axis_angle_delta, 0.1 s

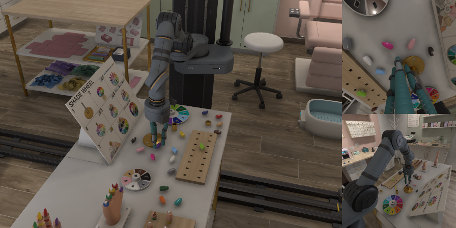R 597 -178 35, 0 0 -100, -2 -100 0, 30. Base. Camera 1769 -139 985, -82 1 -57, 1 100 1

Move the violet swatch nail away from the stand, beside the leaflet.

position: -0.1 -0.1 -1.1; rotation: 0.00 0.00 1.00 0.5; gripper: 0.0
base: 0.0 0.0 0.0
